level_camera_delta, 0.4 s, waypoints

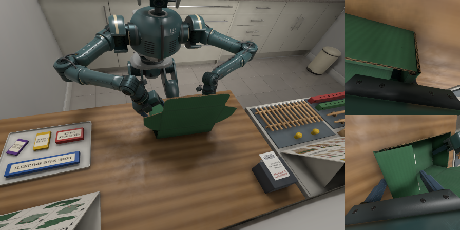R -10 610 501, 51 85 9, 84 -52 18, 90. L 253 688 563, 9 91 -39, 97 0 23, 10. Base. Camera 712, 8 77 63, 99 -10 0

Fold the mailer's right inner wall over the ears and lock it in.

R501500499501500496490 L500509500500500500499 B499500500
